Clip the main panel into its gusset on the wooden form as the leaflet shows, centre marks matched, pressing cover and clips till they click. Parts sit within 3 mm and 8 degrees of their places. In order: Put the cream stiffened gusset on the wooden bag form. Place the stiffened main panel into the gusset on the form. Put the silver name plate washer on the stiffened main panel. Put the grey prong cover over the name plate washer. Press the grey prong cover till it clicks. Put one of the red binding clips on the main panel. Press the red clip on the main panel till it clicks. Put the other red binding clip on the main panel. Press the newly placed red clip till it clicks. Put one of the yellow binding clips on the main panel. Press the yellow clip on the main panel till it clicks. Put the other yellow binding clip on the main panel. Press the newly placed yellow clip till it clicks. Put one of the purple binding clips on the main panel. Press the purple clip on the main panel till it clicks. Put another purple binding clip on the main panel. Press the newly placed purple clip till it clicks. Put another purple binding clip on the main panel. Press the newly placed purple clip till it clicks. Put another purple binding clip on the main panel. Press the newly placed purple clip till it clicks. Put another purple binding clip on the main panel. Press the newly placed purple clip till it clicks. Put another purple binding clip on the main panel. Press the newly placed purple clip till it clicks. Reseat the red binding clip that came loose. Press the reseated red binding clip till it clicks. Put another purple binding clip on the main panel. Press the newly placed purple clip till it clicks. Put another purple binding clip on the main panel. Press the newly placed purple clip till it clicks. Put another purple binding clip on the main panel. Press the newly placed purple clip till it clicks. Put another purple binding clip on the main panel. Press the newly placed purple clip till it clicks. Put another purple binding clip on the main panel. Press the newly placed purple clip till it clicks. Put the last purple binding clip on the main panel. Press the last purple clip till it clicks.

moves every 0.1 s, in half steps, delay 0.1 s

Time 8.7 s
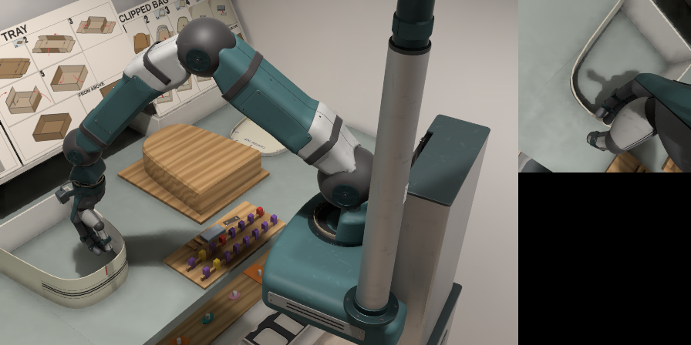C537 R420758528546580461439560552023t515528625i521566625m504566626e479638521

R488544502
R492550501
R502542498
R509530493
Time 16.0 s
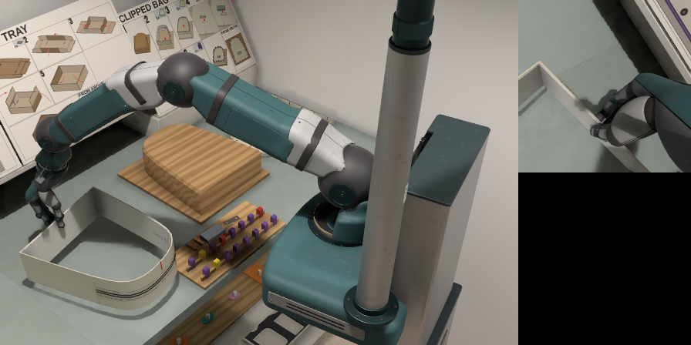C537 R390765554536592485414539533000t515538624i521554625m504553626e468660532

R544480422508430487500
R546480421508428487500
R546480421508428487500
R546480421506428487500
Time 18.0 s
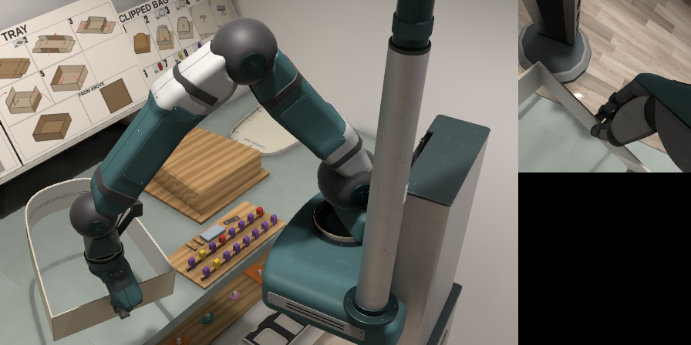C537 R437745481470581550551558437000t515539624i521554625m504553626e495624490

R550478435498428488500
R548478435498428488500
R548480437498428488500
R546480437498428488500
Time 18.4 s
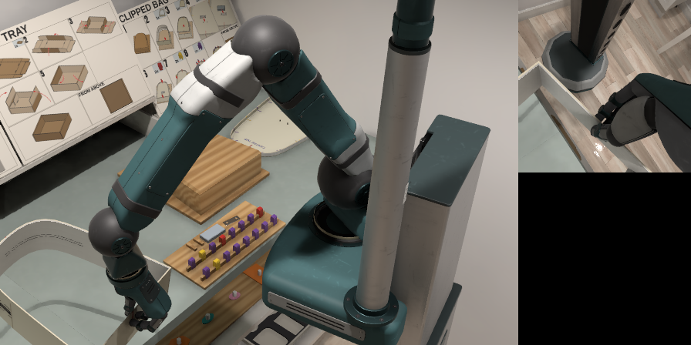C537 R447740466455584529580553472000t515539624i521554625m504553626e503620485

R545480440496430488500
R541480442496434488500
R536484451498444488500
R527486460499454490500
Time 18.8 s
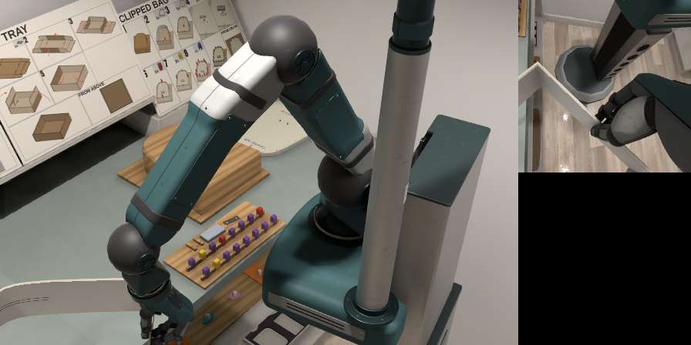C537 R457736450455589502588544519000t515539624i521554625m504553626e509619482

R517490474497468494500
R510494485497480496500
R503496494
R500498498
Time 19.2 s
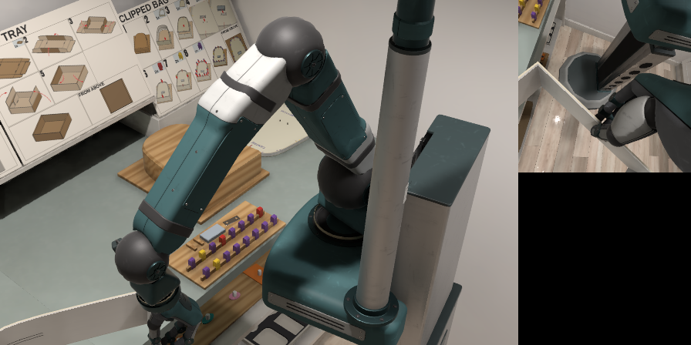C537 R461734445459591492584541536000t515539624i521554625m504553626e511618480

hold
hold
B498500497
B491500488
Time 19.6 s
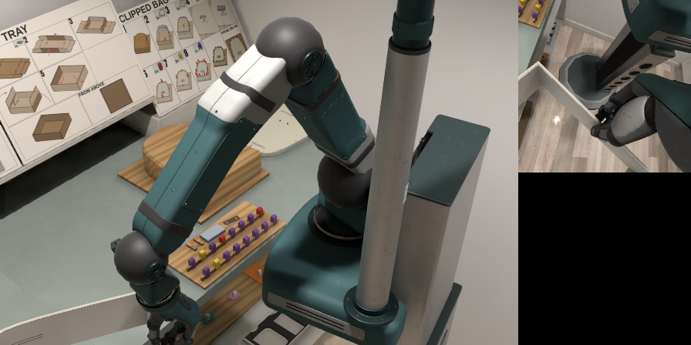C537 R461734445459591492584541537000t515539624i521554625m504553626e511618480

R502500500 B482500475
B472501462
R504498499 B464501450
B456502441
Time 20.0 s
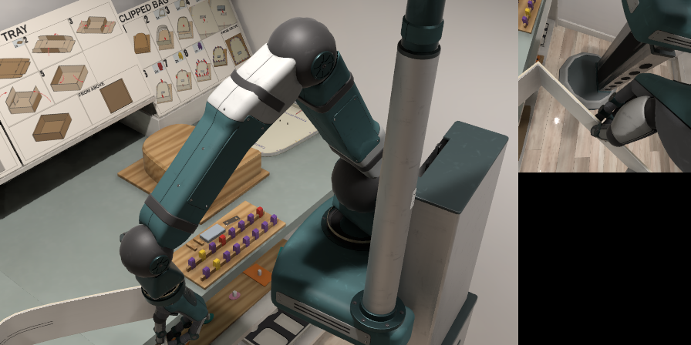C537 R464734449459591495587541529000t515539624i521554625m504553626e516618479

R500500500 B451503432
B447503426
B446504423
B446504423
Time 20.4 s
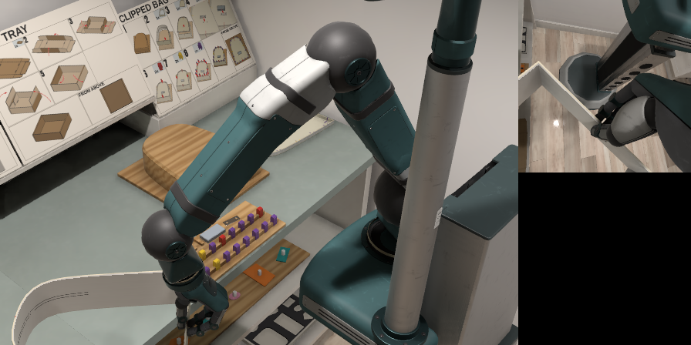C537 R473734457459591504591541511000t515539624i521554625m504553626e529618476

B448504425
Rm501495498 B451503432
B456503439
B464502449
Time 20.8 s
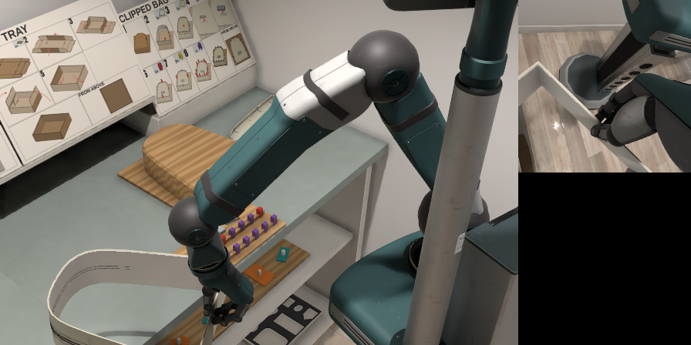C537 R483734463460591512591541492000t515539624i521554625m504553626e543618470

B472501461
B482501474
R500500498 B491501486
B502500491
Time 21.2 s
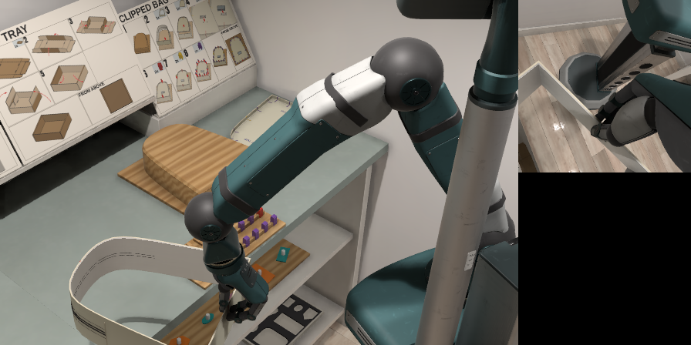C537 R489734464462591516590541482000t515539624i521554625m504553626e550618465

B512500485
B522500472
B531499458
B540498446
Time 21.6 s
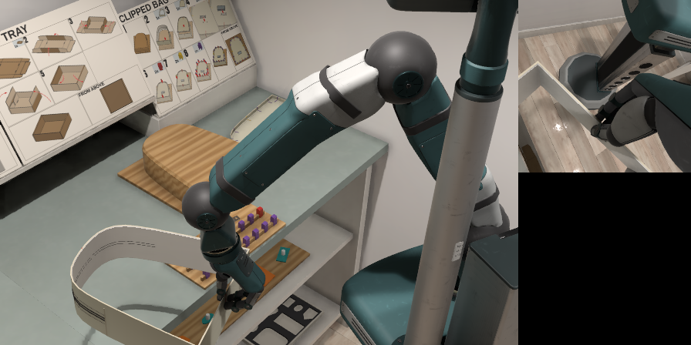C537 R487734474463591518589541479000t515538624i521554625m504553626e548618469

B548497438
R501498506 B555497432
B561496425
B565495420
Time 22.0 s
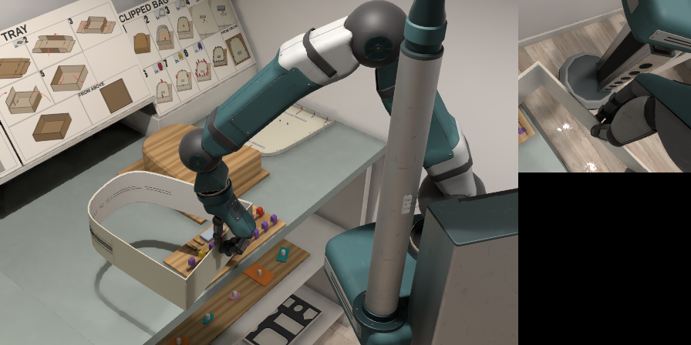C537 R484734512466591524584541463000t515538624i521554625m504553626e544618495

B568494417
R502500502 B569494416
B569494417
B568494420
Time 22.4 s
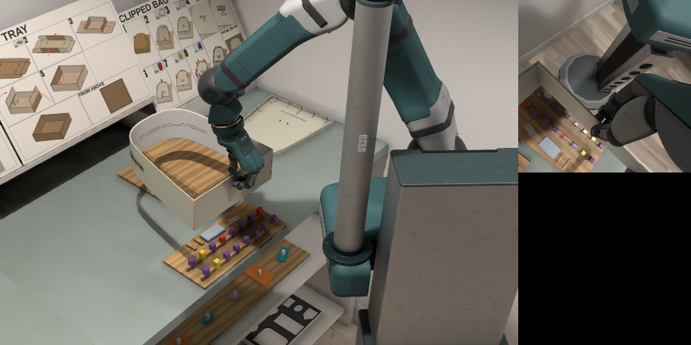C537 R491734564473591531572541444000t515538624i521554625m504553626e545618532

B565495425
B560495431
R499498496 B554496437
B547497446
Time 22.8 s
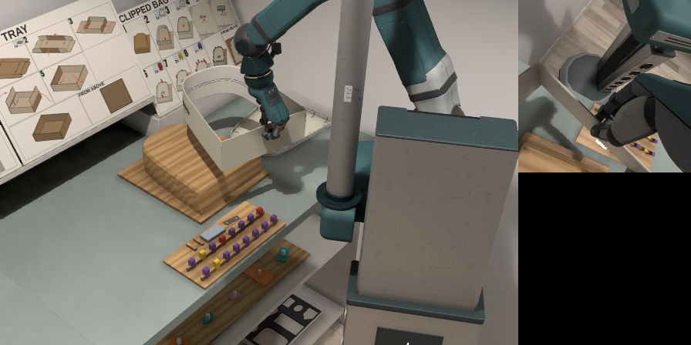C537 R509734609481591537559541430000t515538624i521554625m504553626e555618567

B538498457
B529498467
R497498492 B520498477
B510499489
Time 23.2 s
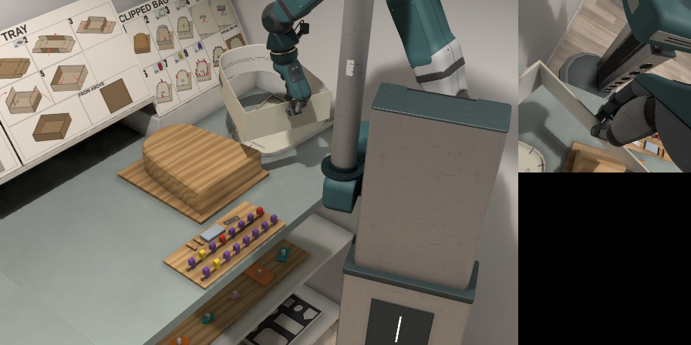C537 R523734633485591539550541423000t515538624i521554625m504553626e564618587

hold
R497500494502500500500
R497500496
Ri500496499m500495497
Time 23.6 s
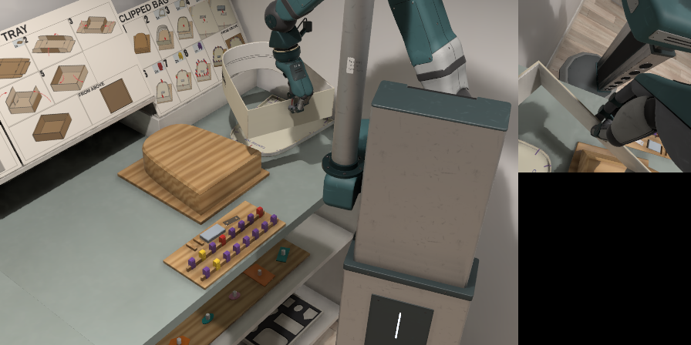C537 R523734634486591539549541423000t515538624i521554625m504553626e565618590

hold
hold
hold
hold
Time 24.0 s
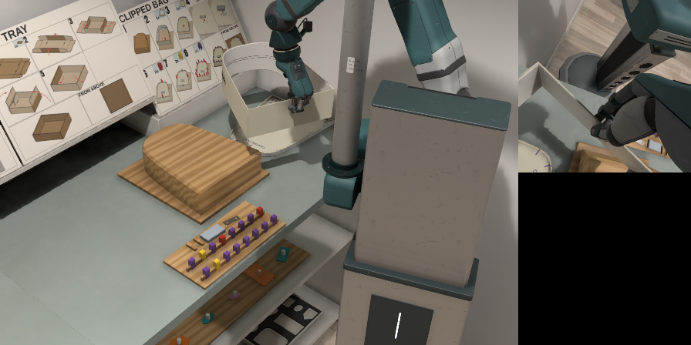C537 R523734634486591539549541423000t515538624i521554625m504553625e565618590

R493502495500498500500 B500500500
R482506488500494500500
R465512480500488500500
R448518471498482498500
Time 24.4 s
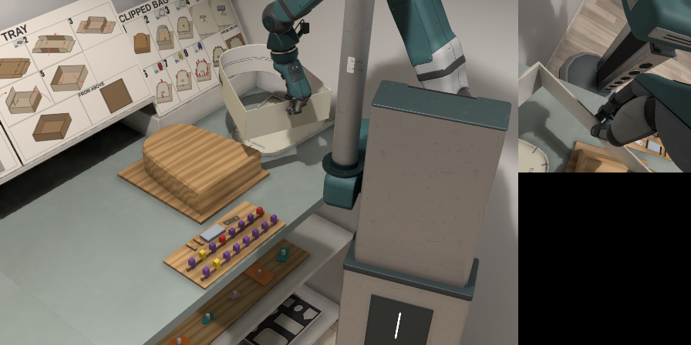C537 R521735632485591539551541424000t515538624i521554625m504553625e564619589

R428526459498474498500
R415532453498470498500
R409534449498468498500
R409532451498468498500
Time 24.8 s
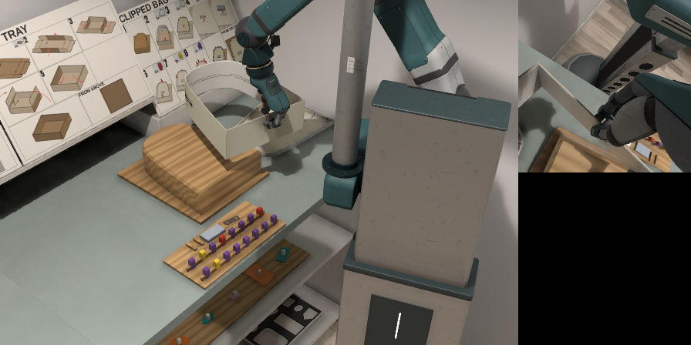C537 R505741623480592533565538434000t515538624i521554625m504553625e555624589

R422528458498472500500
R439522466498476500500
R459514479498484500500
R474508489500490502500
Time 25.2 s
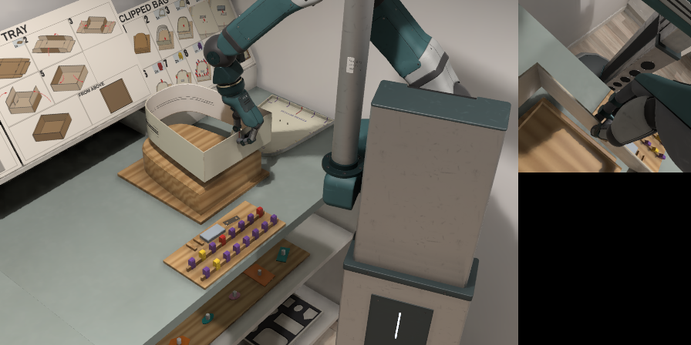C537 R491746615476593527576536445000t515538624i521554625m504553625e543631586

R489504495500496502500
hold
hold
hold
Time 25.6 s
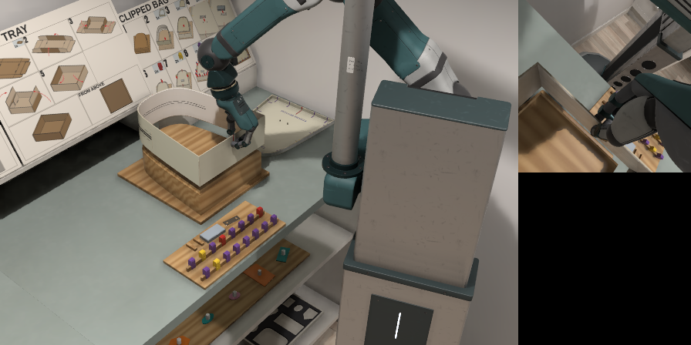C537 R487747613474593526578536448000t515538624i521554625m504553625e540633586

R497508504500500498500
R495516507497500496500
R495522507497500496500
R496524503
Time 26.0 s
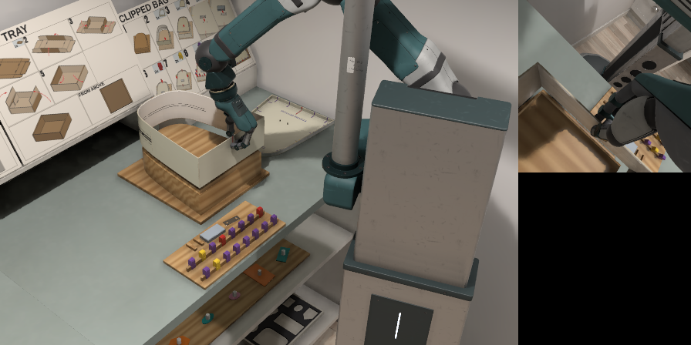C537 R486750614476594525578534448000t515538624i521554625m504553625e539635587

R498524500500500500500
R500526500
R500532500
R502540500
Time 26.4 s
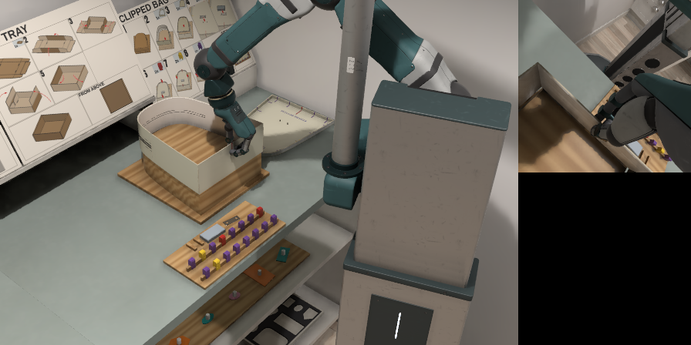C537 R486755615477594525579533448000t515538624i521554625m504553625e536638588

R502546498
R500548500
R500544500
R500534500
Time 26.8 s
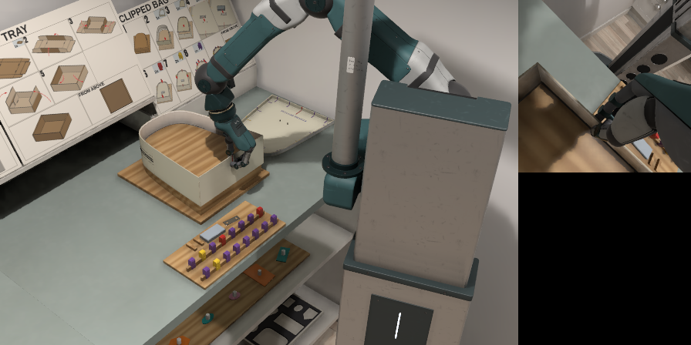C537 R486765615477594524579533448000t515538624i521554625m504553625e532643590

R500518500
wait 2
R498500500500500500500t500506498i500497499m500496498
Rt500502500i500499500m500499500
Rt500499500i500501500m500501500
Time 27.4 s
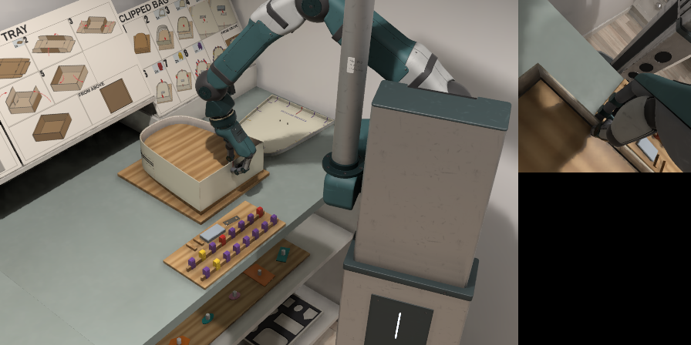C537 R486768615477594524579533448000t515538624i521554625m504553625e531646590

Rt500497500i500503500m500503500
Rt500495500i500505500m500505500
Rt500491500i500510500m500512500
Rt500493500
Rt500496500i500505500m501506500
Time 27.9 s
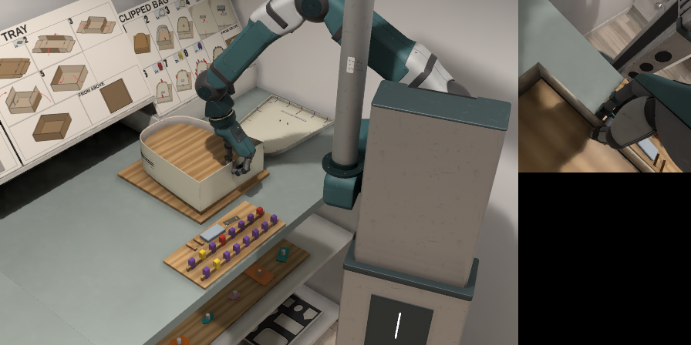C537 R486768615477594525579533448012t515533625i521560626m504560626e531646590

Ri500501500
Rm500499500
hold
hold
R502488500
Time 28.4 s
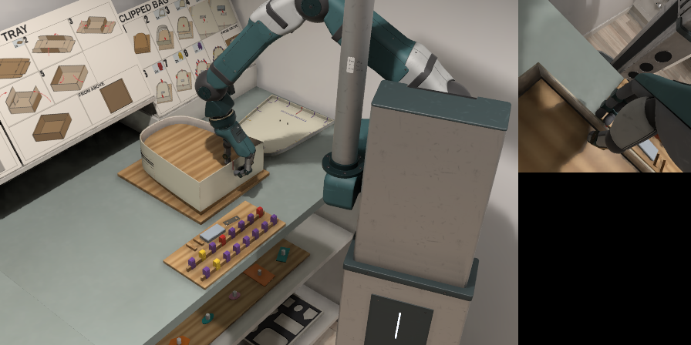C537 R486768615477594525579533448021t515529625i521565626m504565625e531646590

R502472498503502504500
R497452496505504505500
R491442491505504507500
R468458474507504509500
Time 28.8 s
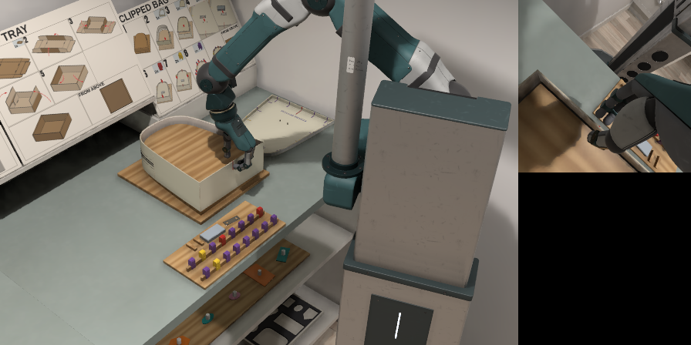C537 R486761614474593527577536447021t515529625i521565626m504565625e533642589

R446480459509506509500
R433496450507506509500
R437502454507504509500
R458510469
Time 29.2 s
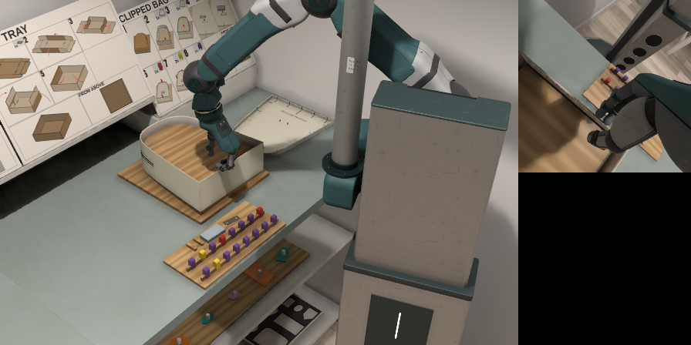C537 R474757606470589533572544447021t515529625i521565626m504565625e533640583

R478516485503502504500
R491522495
R498520500
R500518502
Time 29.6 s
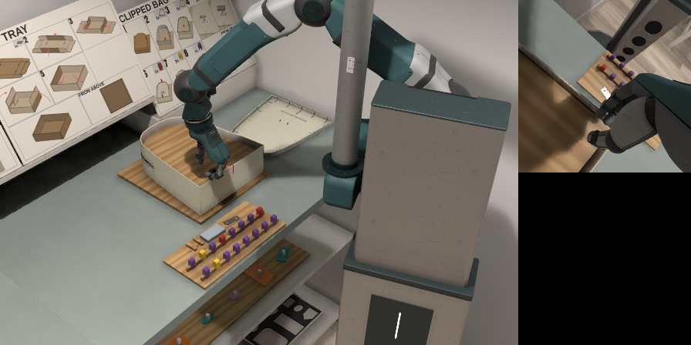C537 R470760603468588535571546446021t515529625i521565626m504565625e529643580

R502516502
R500510500
hold
hold
